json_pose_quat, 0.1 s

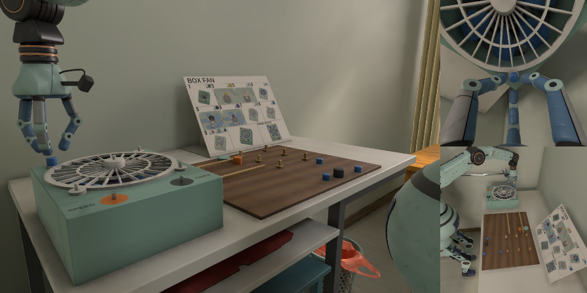R 570 374 138, 0 2 -100, -14 99 2, 29, tips 0 -22 147, 19 11 146, -19 11 147. Base. Camera -65 481 255, 75 -62 -22, -64 -77 -2
{"arm": {"position": [0.570, 0.374, 0.138], "rotation": [0.002, -0.069, 0.998, 0.008], "gripper": 0.029, "thumb": [0.000, -0.022, 0.147], "index": [0.019, 0.011, 0.146], "middle": [-0.019, 0.011, 0.147]}, "base": [0.000, 0.000, 0.000]}

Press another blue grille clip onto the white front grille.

{"arm": {"position": [0.570, 0.374, 0.159], "rotation": [0.001, -0.069, 0.998, 0.008], "gripper": 0.021, "thumb": [0.000, -0.020, 0.147], "index": [0.017, 0.010, 0.146], "middle": [-0.017, 0.010, 0.147]}}
